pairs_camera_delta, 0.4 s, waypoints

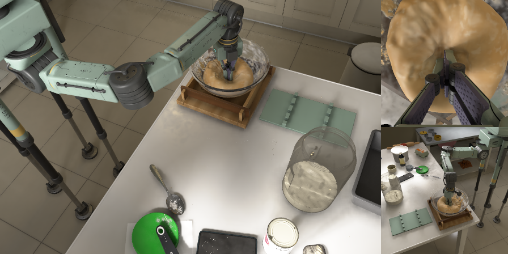R 129 -187 1159, 8 59 80, 95 -28 11, 0. Base. Camera 912, -6 -59 -81

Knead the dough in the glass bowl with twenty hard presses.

position x=+4 y=-6 z=-41 rotation rx=+0.1 ry=-0.5 rz=+0.4 | base forward=+0 left=+0 turn_left=+0.0
